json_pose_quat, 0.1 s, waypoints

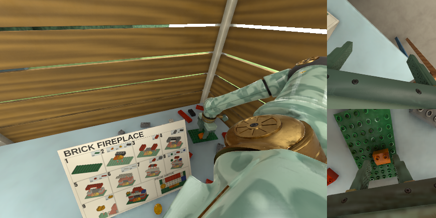R 251 -520 781, 0 -1 -100, -79 61 -1, 44. L 351 290 1010, 0 0 -100, 0 100 0, 110. Base. Head -48 40. Camera 155 -64 1310, 51 -57 -64, -74 -67 0
{"right": {"position": [0.251, -0.520, 0.781], "rotation": [0.000, -0.443, 0.896, -0.004], "gripper": 0.044}, "left": {"position": [0.351, 0.290, 1.010], "rotation": [0.002, -0.002, 1.000, 0.002], "gripper": 0.110}, "base": [0.000, 0.000, 0.000], "head": [-0.839, 0.699]}

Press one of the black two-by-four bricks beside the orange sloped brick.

{"right": {"position": [0.285, -0.557, 0.811], "rotation": [0.000, -0.443, 0.897, -0.005]}, "left": {"position": [0.350, 0.290, 1.009], "rotation": [0.000, 0.000, 1.000, 0.000]}, "head": [-0.830, 0.704]}
